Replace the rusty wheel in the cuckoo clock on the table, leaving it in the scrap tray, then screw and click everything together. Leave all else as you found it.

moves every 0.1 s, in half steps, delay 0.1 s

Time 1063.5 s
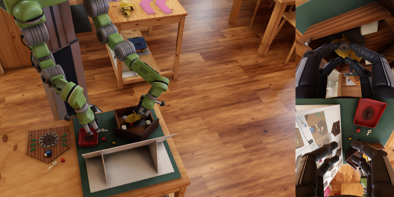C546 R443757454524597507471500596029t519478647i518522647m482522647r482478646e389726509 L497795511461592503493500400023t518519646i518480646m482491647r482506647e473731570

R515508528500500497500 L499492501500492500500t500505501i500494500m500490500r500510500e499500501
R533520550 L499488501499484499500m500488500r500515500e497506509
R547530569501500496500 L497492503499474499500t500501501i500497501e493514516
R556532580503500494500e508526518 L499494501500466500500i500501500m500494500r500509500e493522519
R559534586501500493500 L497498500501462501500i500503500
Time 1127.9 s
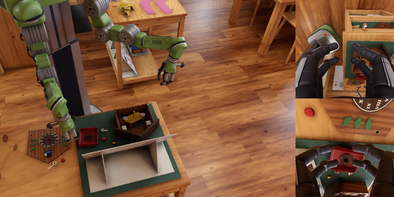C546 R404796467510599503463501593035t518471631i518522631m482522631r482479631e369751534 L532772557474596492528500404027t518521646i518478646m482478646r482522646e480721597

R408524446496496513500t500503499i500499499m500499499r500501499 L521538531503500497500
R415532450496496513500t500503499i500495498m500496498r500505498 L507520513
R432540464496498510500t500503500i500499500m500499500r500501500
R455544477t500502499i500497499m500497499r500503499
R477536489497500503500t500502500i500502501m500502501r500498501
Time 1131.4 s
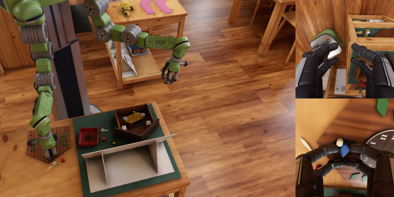C546 R382812453500600499460501592018t518483630i518516630m482507631r482494631e367756529 L536777562476597494528501404027t518521646i518478646m482478646r482522646e481724598

Rt500519488i500474481m500476478r500524478
Ri500475483
R499498501503500500500t501518489i500474482m500476481r500524481
R499496501506500500500
R499494501508500500500
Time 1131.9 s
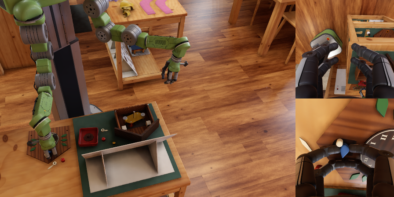C546 R382812453500600501460499592012t518487629i518515630m482505629r482495629e368755528 L536777562476597494528501404027t518521647i518478646m482478646r482522646e481724598

R500492500510500501500i500473481
R499488499509500503500
R499488501506500503500
R499490501
R499490501
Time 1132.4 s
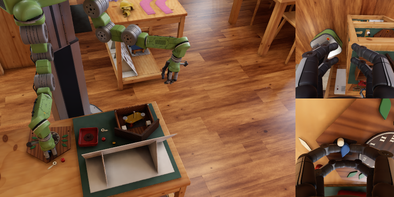C546 R382811453498600507460493591012t520487629i518515630m482506629r482495629e368753524 L536777562476597494528501404027t518521646i518478646m482478646r482522646e481724598

R499490501i500472480
R499494501503500500500
hold
hold
Ri501472479
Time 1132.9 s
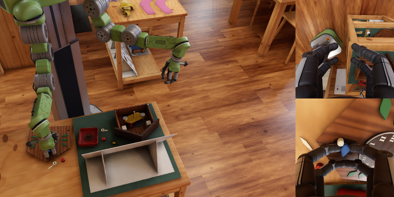C546 R382809453498600508460492591012t520487630i518515631m482506629r482495629e368753524 L536777562476597494528501404027t518521646i518478646m482478646r482522646e481724598

hold
hold
R500476503
R507456504t498517489i501472479
R527444509i501472479
R550448517501498499500i501472479
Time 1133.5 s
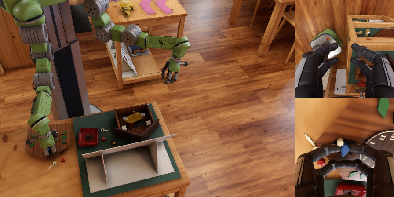C546 R384803454499600508460492591012t518487630i518515631m482505629r482495629e369750524 L536777562476597494528501404027t518521647i518478646m482478646r482522646e481724598

R569456521i501472478
R577470523503496500500t501517489i501472478
R581478524
R581482524501496499500
R580482523
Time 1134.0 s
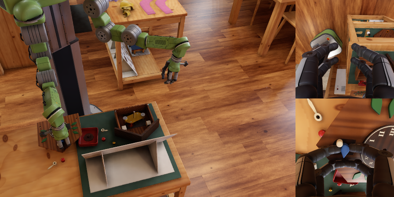C546 R404795460498600508457492590012t518487630i518515631m482505629r482495629e374747524 L536777562476597494528501404027t518521646i518478646m482478646r482522646e481724598

R580482523500498497500
R581482524503498497500
R580482526503496497500
R580482526
R581482524500496497500
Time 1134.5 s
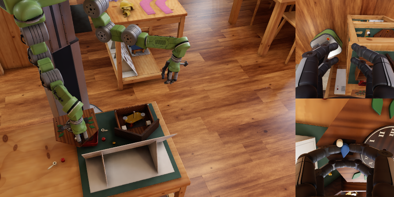C546 R423791466499600509455492589012t518487630i518515631m482505629r482495629e380746523 L536777562476597494528501404027t518521647i518478646m482478646r482522646e481724598

R581480524
R579482525501498499500
R579482525501498499500
R580482523501496496500
R580482523
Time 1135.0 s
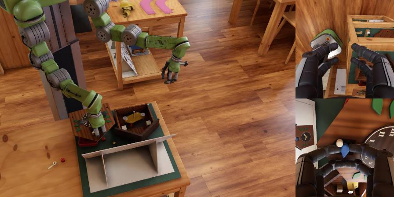C546 R447787473500600509453492588012t518487630i518515631m482505629r482495629e393743520 L536777562476597494528501404027t518521647i518478646m482478646r482522646e481724598

R579480525500496497500
R579480525
R580482523501496499500
R581482524
R580480526501498496500
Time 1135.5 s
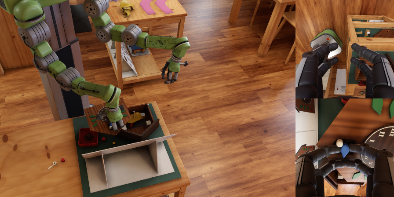C546 R469783480501600510450492586012t518487630i518515631m482505629r482495629e407738518 L536777562476597494528501404027t518521646i518478646m482478646r482522646e481724598

R579480525501498496500
R579482525500496497500
R580484523500496497500
R578490522
R567506519500498497500
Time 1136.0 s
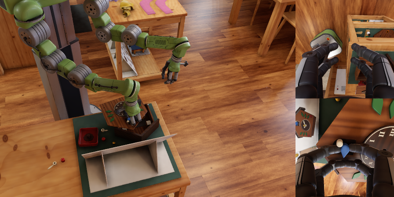C546 R490779487501600510447492585012t518487630i518515631m482505629r482495629e422731517 L536777562476597494528501404027t518521647i518478646m482478646r482522646e481724598

R551520515
R527526509
R510522504
R497514500
R496504499500500497500
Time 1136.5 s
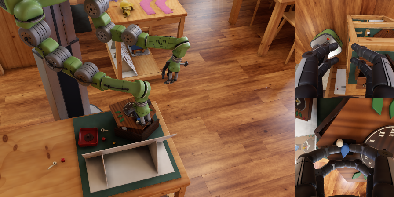C546 R498785489502600510447493584012t518487630i518515631m482505629r482495629e427730517 L536778562476597494528501404027t518521647i518478646m482478646r482522646e481724598

hold
hold
hold
hold
R494496500i500472477
R493494499
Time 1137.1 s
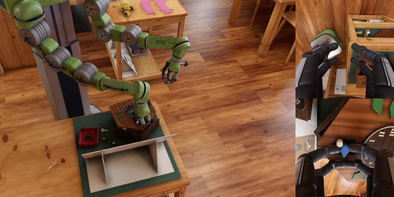C546 R498785489503600509447494584012t518487630i518515631m482505629r482495629e427731517 L536778562476597494528501404027t518521646i518478646m482478646r482522646e481724598

hold
hold
hold
R496498499499508504500
R496498499497514509500
R497498497496518510500
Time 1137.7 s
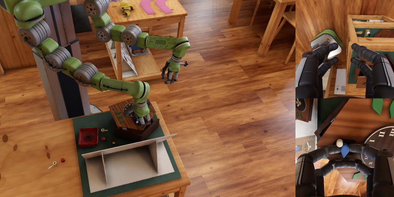C546 R498785488502600508450494586012t518487630i518515631m482505629r482495629e428730517 L536778562476597494528501404027t518521647i518478646m482478646r482522646e481724598

R497498497496518510500
R496498499496512507500
hold
hold
hold
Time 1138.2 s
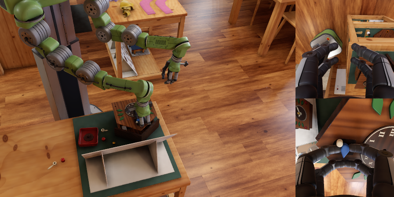C546 R498785488496600505459494591012t518487630i518515631m482505629r482495629e430728517 L536778562476597494528501404027t518521646i518478646m482478646r482522646e481724598

hold
R496500502
R496502502
R497502500503498500500
R496502499
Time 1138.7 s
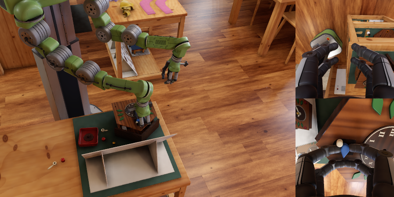C546 R498786488496600506459493591012t518487630i518515631m482505629r482495629e430728517 L536778562476597494528501404027t518521647i518478646m482478646r482522646e481724598

R494502500
R494504500
R496502502
R496502502
Rt501516490i499472476
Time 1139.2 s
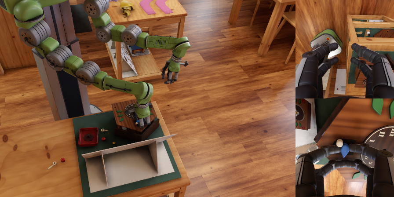C546 R498788488496600506458493591012t518487630i518515631m482505629r482495629e430728517 L536778562476597494528501404027t518521647i518478646m482478646r482522646e481724598

R497500500
hold
hold
hold
R496500502501500496500
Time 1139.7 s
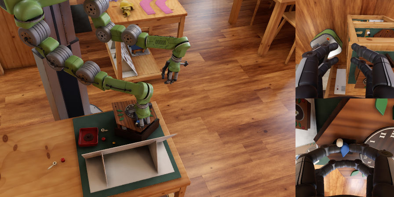C546 R498788488496600506458493591012t519487630i518514631m482505629r482495629e430728517 L536777562476597494528501404027t518521647i518478646m482478646r482522646e481724598

R494504503502498486500
R494506503504498484500
R496508502
R497508500503500497500
R496508502
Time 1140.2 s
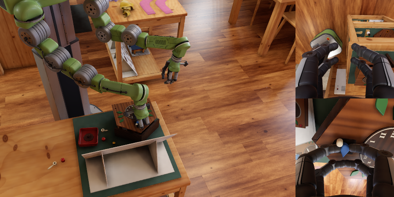C546 R498790488504600508456495590012t519487630i518514631m482505629r482495629e426734518 L536777562476597494528501404027t518521647i518478646m482478646r482522646e481724598

R497504500
R499502501
R496502502
R496502502
R497504500
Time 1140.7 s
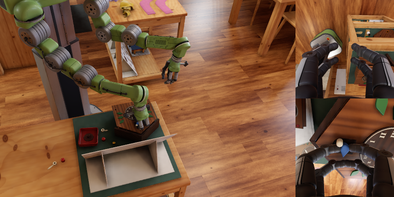C546 R498792488505600508456495590012t519487630i518514631m482505629r482495629e426734518 L536777562476597494528501404027t518521646i518478646m482478646r482522646e481724598

R497504500
R496504502
R496506502
R496508502
R496508502
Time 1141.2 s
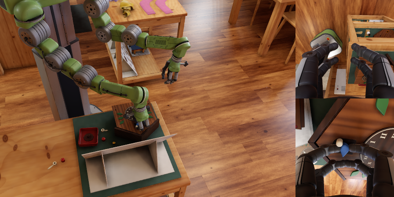C546 R498794488504600509456494590012t519487631i518514630m482505629r482495629e426735518 L536778562476597494528501404027t518521647i518478646m482478646r482522646e481724598

R497506500
R496504502
R496504502
hold
hold
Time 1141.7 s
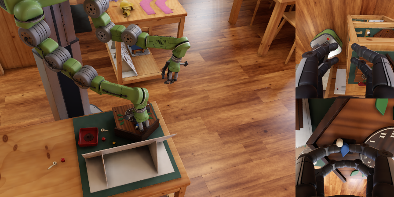C546 R498795488505600508456495590012t519487630i518514630m482505629r482495629e426735518 L536778562476597494528501404027t518521647i518478646m482478646r482522646e481724598

hold
R496502502500500500500t500509496i500484490m500486492r500513492
Rt500501500i500499500m500499500r500501500
Rt500499500i500501500m500501500r500499500
Rt500498500r500499500
R497500500t500497500i500502500m500501499r500499499
R497496500t500497500i500502500m500502499r500498499
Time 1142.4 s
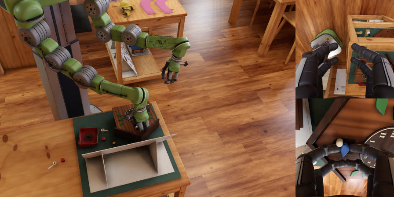C546 R498795488504600508456495590016t519485630i518516631m482508630r482493630e426735518 L536778562476597494528501404027t518521646i518478646m482478646r482522646e481724598

R494480500t500491502i500509500m500512500r500488500
R493462499t500489501i500509500m500514501r500485501
R480446495499504499500t500495500i500506500
R462442491499510499500i500500499
R433456484499518499500t500502500i500498500
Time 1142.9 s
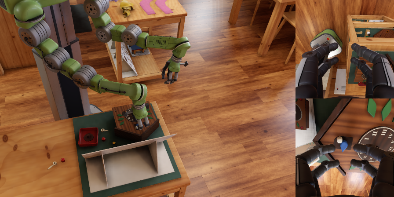C546 R495786487506600507459496591033t519476630i518524631m482521630r482479630e423736518 L536778562476597494528501404027t518521646i518478646m482478646r482522646e481724598

R410478476499522499500m500501500
R397494472499526501500t500501500m500501500
R396498471499526501500
R396500471497526500500
R396504473499526499500
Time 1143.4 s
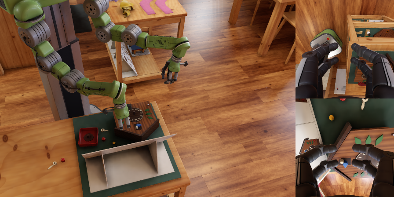C546 R473783481509600503478499597030t519477631i518523631m482522630r482478630e408744519 L536777562476597494528501404027t518521646i518478646m482478646r482522646e481724598

R404522476500526500500
R416544478499522501500
R441570483499514501500e458536515
R467582491500508500500
R484582496500504500500
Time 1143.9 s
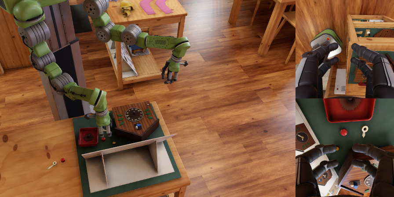C546 R453796475510599501496500600030t519477631i518523631m482523631r482478630e391755524 L536777562476597494528501404027t518521646i518478646m482478646r482522646e481724598

R491568497
R494540500
hold
hold
hold
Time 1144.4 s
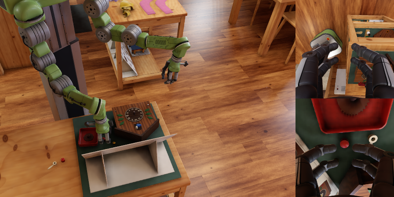C546 R452805474510599500497500600030t519477631i518523631m482523631r482478630e389759525 L536777562476597494528501404027t518521646i518478646m482478646r482522646e481724598

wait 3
R500498500
R501500501
hold
hold
R497498500
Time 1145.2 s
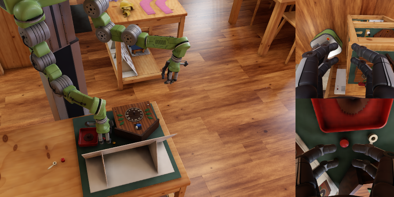C546 R452805474510599500497500600030t519477631i518523631m482523631r482478630e390759525 L536777562476597494528501404027t518521647i518478646m482478646r482522646e481724598

hold
R497506500
R497518500
R499524501500502500500
R499520501
R499514501
hold
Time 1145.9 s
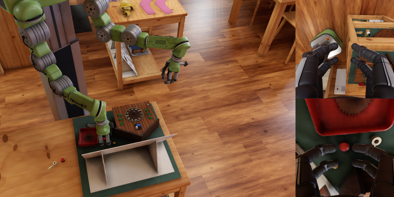C546 R452810474510600500498500600030t519477631i518523631m482523631r482478630e389760525 L536777562476597494528501404027t518521647i518478646m482478646r482522646e481724598

hold
hold
Rt500505500i500495500m500495500r500505500
hold
Ri500495500m500495500
Rt500503500i500495500m500495500r500505500
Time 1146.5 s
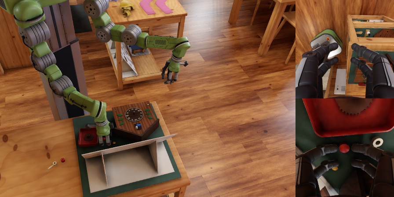C546 R452811474510599500498500600022t519482631i518519631m482519631r482482630e389760525 L536777562476597494528501404027t518521647i518478646m482478646r482522646e481724598

Ri500495500m500495500r500505500
Rt500503500i500495500m500495500
Rt500498500i500500499m500495500r500505500
Rm500495500r500505500
Rm500495500
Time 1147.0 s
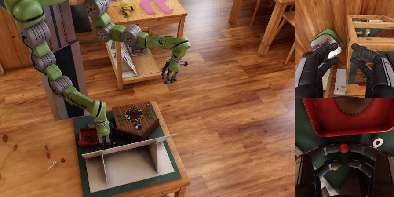C546 R452810474510599500498500600018t519482631i518516631m482512631r482488630e389760525 L536777562476597494528501404027t518521646i518478646m482478646r482522646e481724598

Rm500495500r500505500
Rm500495500r500505500
Rm500496500r500505500
Rt500508497i500492497m500493496r500507496
Rt500505500i500498501m500497500r500502500
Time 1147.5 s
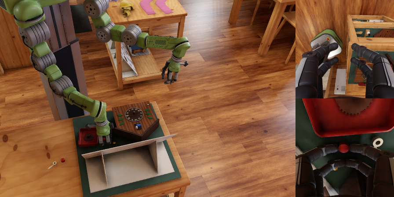C546 R452811474510599500498500600020t519481631i518516630m482507631r482494631e389760525 L536777562476597494528501404027t518521647i518478646m482478646r482522646e481724598

Rt500503500i500499500m500497499r500502499
Rt500507497i500490495m500489494r500510494
Rt500512492i500481487m500482486r500518486
Rt500515491i500478485m500478483r500522483
R497490500
